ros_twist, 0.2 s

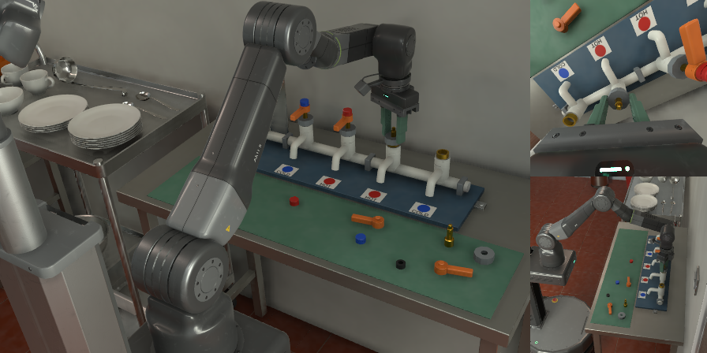R 733 -61 120, -1 0 -100, 40 92 0, 38. Base. Camera -482 -611 894, 66 51 -55, 56 -82 -9

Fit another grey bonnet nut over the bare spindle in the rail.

twist: {linear: {x: 0.000, y: 0.000, z: 0.000}, angular: {x: 0.00, y: 0.00, z: -0.87}}
gripper: {position: 0.030}
cmd_vel: {linear: {x: 0.000, y: 0.000}, angular: {z: 0.00}}
